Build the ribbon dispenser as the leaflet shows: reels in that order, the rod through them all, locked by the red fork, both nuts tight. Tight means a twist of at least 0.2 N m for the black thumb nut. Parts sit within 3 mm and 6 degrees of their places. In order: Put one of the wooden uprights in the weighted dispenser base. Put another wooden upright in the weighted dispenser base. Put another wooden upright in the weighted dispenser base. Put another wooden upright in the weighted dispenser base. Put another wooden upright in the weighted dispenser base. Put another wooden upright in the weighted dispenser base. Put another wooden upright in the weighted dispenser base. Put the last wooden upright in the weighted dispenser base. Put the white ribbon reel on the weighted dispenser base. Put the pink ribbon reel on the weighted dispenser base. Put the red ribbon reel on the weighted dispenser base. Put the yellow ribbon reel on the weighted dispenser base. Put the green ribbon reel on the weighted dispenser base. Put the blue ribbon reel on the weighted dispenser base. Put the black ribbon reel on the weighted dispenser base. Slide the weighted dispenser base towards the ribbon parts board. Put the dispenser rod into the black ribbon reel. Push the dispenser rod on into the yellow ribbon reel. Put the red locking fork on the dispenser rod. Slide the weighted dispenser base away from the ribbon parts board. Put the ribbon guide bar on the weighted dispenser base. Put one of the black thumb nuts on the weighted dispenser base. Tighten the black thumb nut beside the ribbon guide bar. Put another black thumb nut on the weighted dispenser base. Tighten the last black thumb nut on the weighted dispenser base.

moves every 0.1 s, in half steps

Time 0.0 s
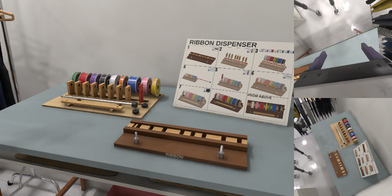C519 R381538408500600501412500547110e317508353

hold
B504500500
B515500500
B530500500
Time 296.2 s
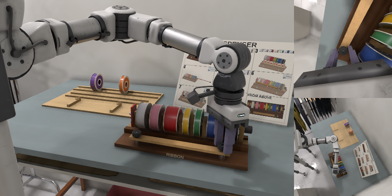C519 R550582392501600500462500593033e482507447

R500500500500394500500
R500500500499392498500
R500500500499392498500
R500500500500394500500
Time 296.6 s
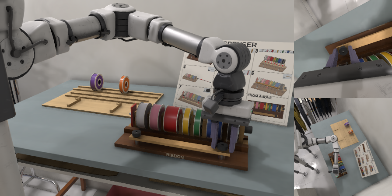C519 R550582392501600499408501539033e481506447

R500500500500394500500
R500500500500392500500
R500500500500392500500e500498500
R500500500500394500500
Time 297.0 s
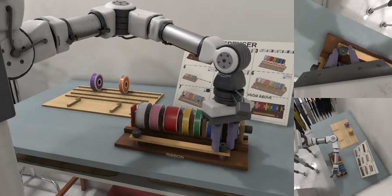C519 R550583392501600500404500471033e482504447

R500500500502394499500
R500500500502392499500
R499500498499392498500
R500500500499394498500
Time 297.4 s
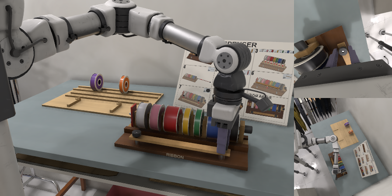C519 R550583392501600500462500407033e482502446

R500500500500394500500
R500500500500394500500
R500500500500392500500
R500500500502392499500
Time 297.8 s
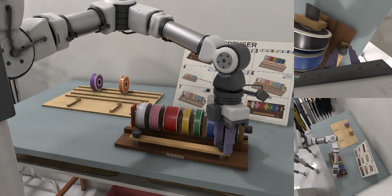C519 R550583392501600499539499408033e482500446

R500500500502394499500
R500500500500394500500
R501498502500392500500
R501500502500392500500
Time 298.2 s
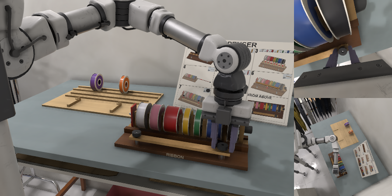C519 R550583392501600500589499454033e483497444

R500500500500398500487
R500500500500426500500
R500500500502458499500
R500500500500482500500
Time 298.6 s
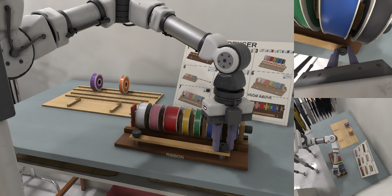C519 R550583392500600500598500518025e483494443

R502500499
hold
hold
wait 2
R502500499499526498500
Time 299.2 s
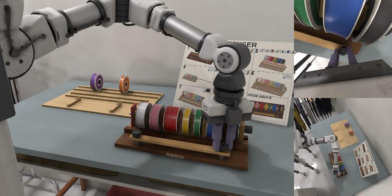C519 R550583392500600500598500520025e483494443

R502500499499556498500
R502500499500582500500
R502500499500600500500
R502500499500608500500
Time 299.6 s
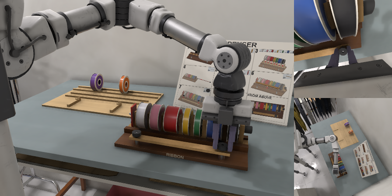C519 R550583392500600500590500457025e483496444

R502500499500608500500
R502500499500608500500
R502500499498608501500
R500500500498608501500
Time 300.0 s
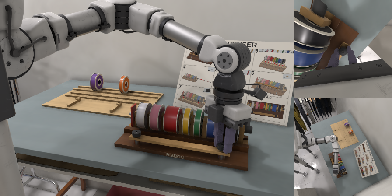C519 R550583392500600500534500406025e482500445

R500500500500610500500
R500500500500610500500
R500500500500608500500
R500500500500606500500
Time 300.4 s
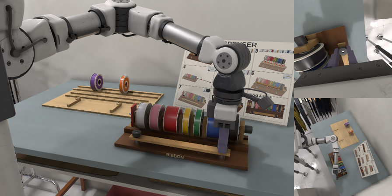C519 R550583392501600500456500410025e482502446

R500500500498606501500
R500500500499608503500
R500500500501608502500
R500500500500608500500
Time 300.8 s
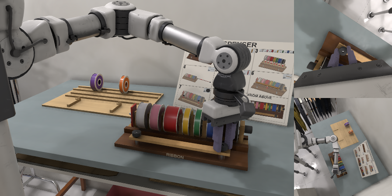C519 R550583392501600500409501459025e482504447

R500500500498608501500
R502500499500606500500
R502500499500606500500
R503500501500608500500
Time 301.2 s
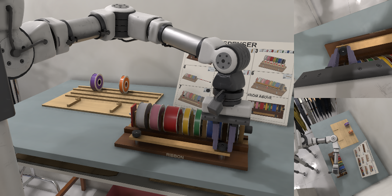C519 R550583392501600500411501545025e481506447

R503500501501608502500
R503500501501608502500
R502500499500608500500
R502500499500606500500
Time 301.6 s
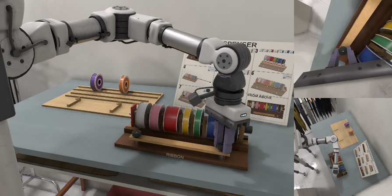C519 R550583392501600500470500595025e482508447

R502500499500602500510
R502500499500574500508
R502500499500542500500
R502500499500520500500
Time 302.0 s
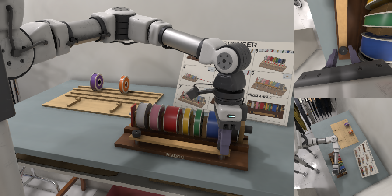C519 R550583392501600500516500599035e482508448

hold
hold
hold
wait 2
R500500500500472500500
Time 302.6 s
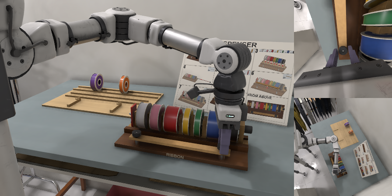C519 R550583392501600500518500598032e482508448

R500500500500444500500
R500500500500420500500
R500500500499402498500
R500500500499394498500
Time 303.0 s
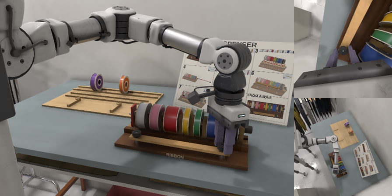C519 R550583392501600500463501593032e482508447

R500500500500392500500
R500500500500392500500
R500500500500394500500
R500500500500394500500
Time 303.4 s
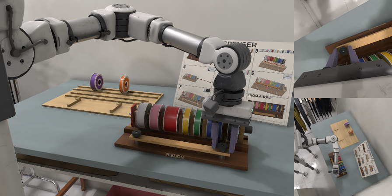C519 R550583392501600500408501539032e482506447

R500500500500392500500
R500500500502392499500
R500500500502392499500
R499500498499394498500
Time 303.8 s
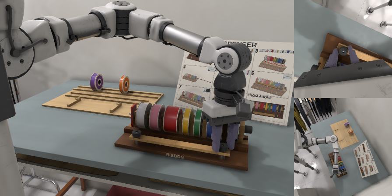C519 R550583392500600500408500462032e482504446

R500500500499394498500
R500500500500392500500
R500500500500392500500
R500500500500392500500
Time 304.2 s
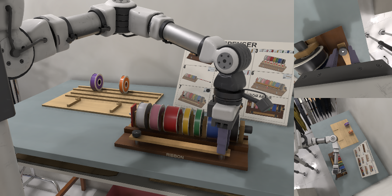C519 R550583392500600500462500407032e482502446

R500500500502392499500
R500500500502394499500
R500500500499394498500
R498500501499392498500
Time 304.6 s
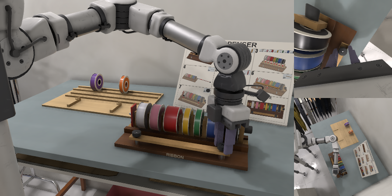C519 R550583391501600500539499408032e482499445

R498500501500392500500
R500500500500394500500
R503500501500392500500
R500500500500392500500
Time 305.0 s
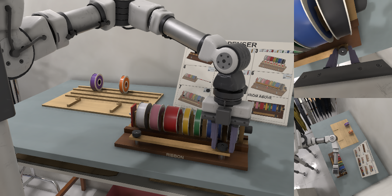C519 R550583392501600499593499463032e483496444

R500500500500398500488
R500498500502426499500
R500500500500458500500
R500500500500482500500
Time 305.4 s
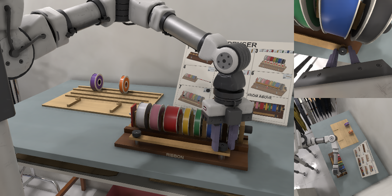C519 R550583392501600500599499516032e483494443

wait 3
R501500502500500500495
hold
hold
R501500502500528500500
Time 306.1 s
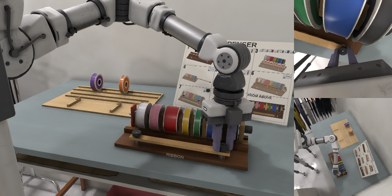C519 R550583392501600499598500521025e483493443

R501500502500556500500
R501500502500582500500
R503500501500598500500
R503500501500608500500
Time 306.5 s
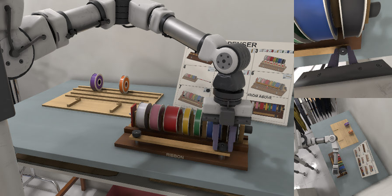C519 R550583392501600500597499476025e483496444

R503500501500610500500
R503500501500610500500
R503500501500608500500
R503500501500608500500
